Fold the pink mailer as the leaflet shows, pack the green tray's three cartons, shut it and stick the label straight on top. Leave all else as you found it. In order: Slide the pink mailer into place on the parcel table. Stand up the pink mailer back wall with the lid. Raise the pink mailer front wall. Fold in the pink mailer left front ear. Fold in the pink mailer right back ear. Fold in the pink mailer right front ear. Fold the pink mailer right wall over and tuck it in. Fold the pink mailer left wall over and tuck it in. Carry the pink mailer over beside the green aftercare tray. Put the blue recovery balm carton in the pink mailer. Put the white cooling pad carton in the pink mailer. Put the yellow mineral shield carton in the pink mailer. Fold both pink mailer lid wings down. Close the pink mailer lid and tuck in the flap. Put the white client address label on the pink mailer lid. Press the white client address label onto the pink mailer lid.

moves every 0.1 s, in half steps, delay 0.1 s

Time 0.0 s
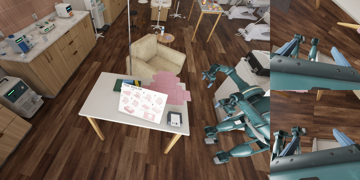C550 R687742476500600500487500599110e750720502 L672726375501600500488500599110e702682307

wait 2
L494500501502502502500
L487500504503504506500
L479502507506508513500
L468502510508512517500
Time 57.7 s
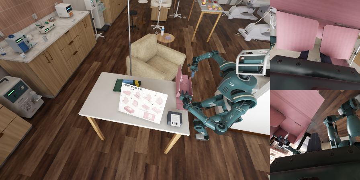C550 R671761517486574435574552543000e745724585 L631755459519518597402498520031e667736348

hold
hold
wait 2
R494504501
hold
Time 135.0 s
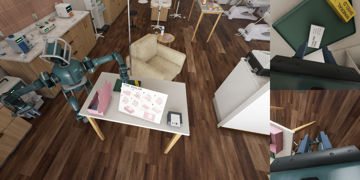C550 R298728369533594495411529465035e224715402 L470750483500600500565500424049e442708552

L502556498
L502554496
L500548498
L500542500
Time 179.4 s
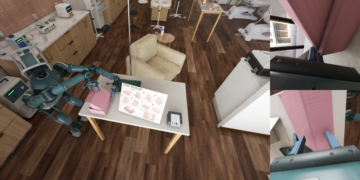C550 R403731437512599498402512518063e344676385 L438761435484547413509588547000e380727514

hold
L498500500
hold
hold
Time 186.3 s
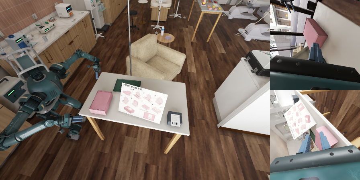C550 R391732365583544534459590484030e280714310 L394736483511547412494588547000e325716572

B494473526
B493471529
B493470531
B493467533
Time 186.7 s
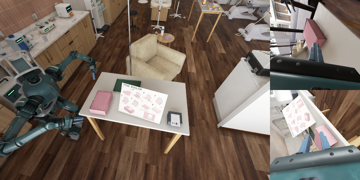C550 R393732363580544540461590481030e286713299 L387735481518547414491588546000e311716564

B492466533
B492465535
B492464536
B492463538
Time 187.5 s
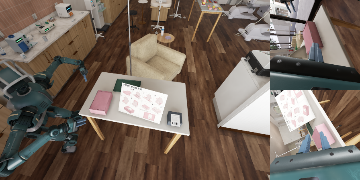C550 R399732360569544557466590472030e309713274 L367736474537547420481588543000e275716538

B492461539
B491462539
B491461539
B491462538
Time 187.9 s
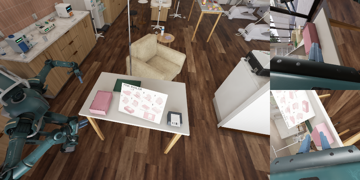C550 R403732358562544565470590468030e324713262 L357736468546547425476588540000e258716521

B492463537
B492464536
B492466534
B492467533
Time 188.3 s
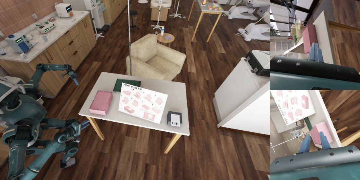C550 R406732357554544572473590465030e339713253 L349736461555547431471588537000e244716502

B493469531
B494471529
B494473527
B494475525
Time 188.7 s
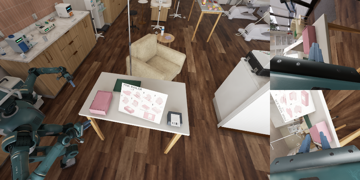C550 R409732357547544577477590463030e352713247 L342735454561547436468588534000e234716486

B494478522
B495480520
B496483517
B497486514
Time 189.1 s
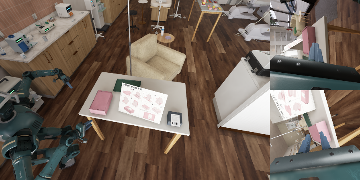C550 R411732357541544580480590461030e363714243 L338735449565547441465588532000e227716473

B497488512
B497491510
B498494506
B499497503
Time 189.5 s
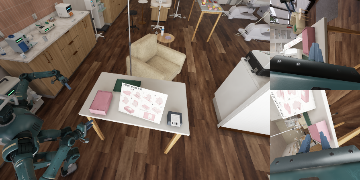C550 R413732357538544581481590461030e368714241 L335735447568547443464588531000e224716466

B500498501
B502497501
B503495502
B505492503
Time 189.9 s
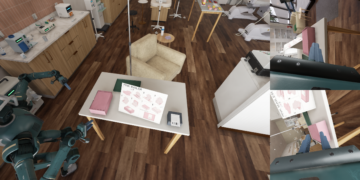C550 R413732357538544582481590460030e369714241 L335735446568547444464588530000e224716464

B506489503
B507486504
B509483505
B511480506
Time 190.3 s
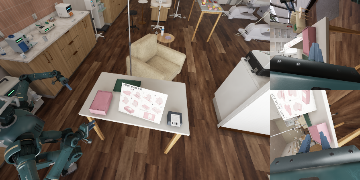C550 R418732356537544582482590460030e375714240 L339736444568547444464588530000e228716462

B512478507
B513476508
B514475508
B515472509
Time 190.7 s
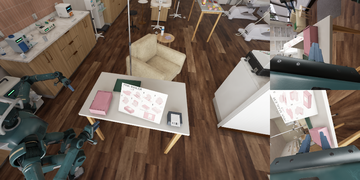C550 R427732354535544583483590460030e387714237 L347735441570547446463588529000e235716456

B516470509
B517468510
B518467510
B519466511
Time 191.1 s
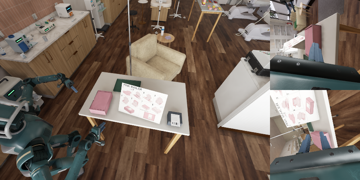C550 R440732352533544584484590459030e403714234 L357735436571547448462588528000e245716448

B520464511
B521463512
B521462512
B521462512
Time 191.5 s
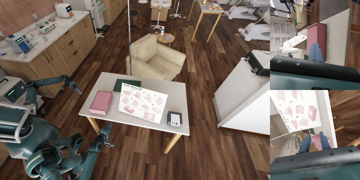C550 R456732350530544585485590459030e423714231 L370735431573547450461588527000e257716439

B521462512
B522461513
B522461513
B521461512
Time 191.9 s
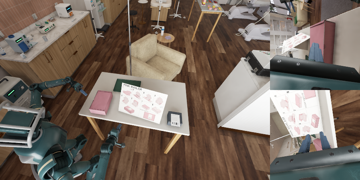C550 R473732349527544586487590458030e445714228 L384736427575547453460588525000e271716430

B521462512
B521463512
B520463512
B519464511
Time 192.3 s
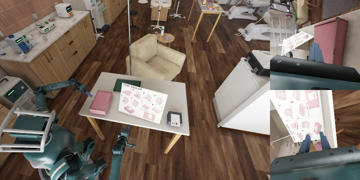C550 R490732348523544587488590458030e466714226 L398735422576547456459588524000e285716422

B519465511
B519467510
B518468510
B516470509
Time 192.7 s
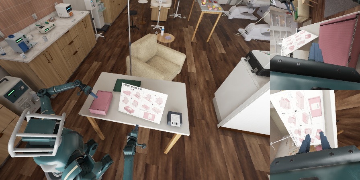C550 R505732347521544588490590457030e486714225 L411736419578547459459588522000e298716414

B515472509
B514474508
B513477508
B512479507
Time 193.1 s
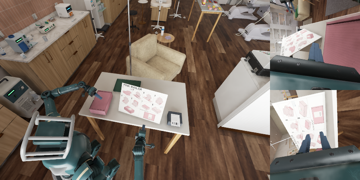C550 R518732347518544588491590457030e501714225 L422736416579547461458588521000e309716409

B510481506
B509484505
B507486504
B506489503
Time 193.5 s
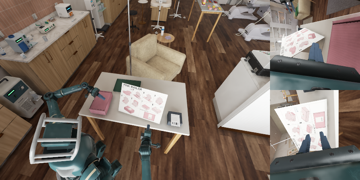C550 R526732348516544588492590457030e512714225 L429735415580547462458588521000e316716405

B504492503
B503495502
B502497501
hold
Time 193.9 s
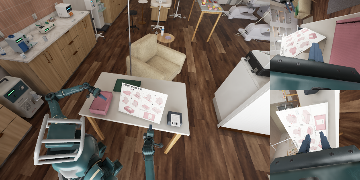C550 R530732348516544589492590457030e517714225 L432736414580547463457588520000e319716404

hold
hold
R551512496
R602526493
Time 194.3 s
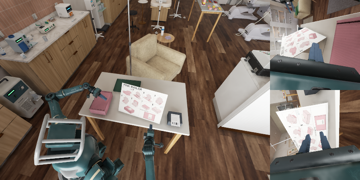C550 R530732348516544589492590457030e517714225 L432736414580547463458588520000e320716404

R622532491
R620528491
R616526490
R620528491
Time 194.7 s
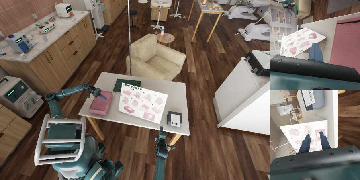C550 R554738346516544589492590457030e519713227 L432736414580547463457588520000e320716404

R618528491500498500500
R608526493
R567516496
R522504499
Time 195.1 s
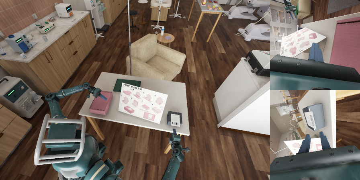C550 R580744344515544589492590457030e524713238 L432736414580547463457588520000e320716404

hold
hold
R513522528
R521540555
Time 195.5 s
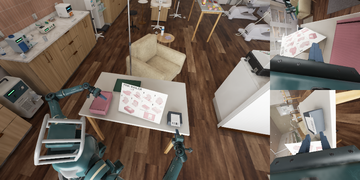C550 R583745344515544589492590457030e525713239 L432736414580547463458588520000e320716404

R518538563
R514518552
R510506548
R507504541
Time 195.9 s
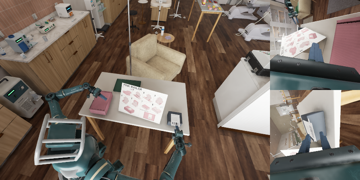C550 R587751356515544589492590457030e528716252 L432736414580547463457588520000e320716404

R503500525
hold
hold
R500500500
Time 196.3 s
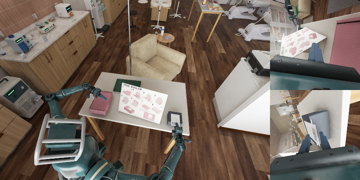C550 R588752361516544589492590457030e529716258 L432735414580547463458588520000e320716404

R500500500500502500470
R500500500
hold
hold
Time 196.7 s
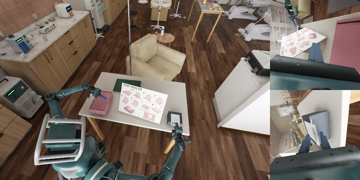C550 R588752361516544588492590457030e529716258 L432736414580547463458588520000e320716404

hold
hold
hold
hold
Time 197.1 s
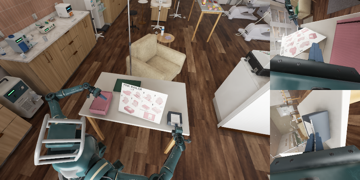C550 R588752361516544588492590457003e529716258 L432736414580547463458588520000e320716404

hold
hold
hold
hold
R500492496
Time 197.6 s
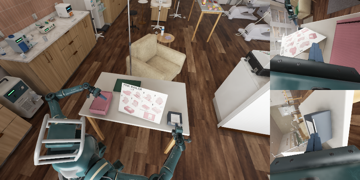C550 R588750362517542589492591459000e529716258 L432736414580547463458588520000e320716404

R500468496
R499444496e497466496
R495434493498500500500e495462491
R484426496498500500500e492456485
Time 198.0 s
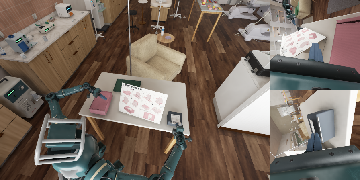C550 R588744361516543589492590457000e529712257 L432736414580547463457588520000e320716404

R468428494498502502500
R439446488496510501500
R415470483492516503500
R415486483492518503500
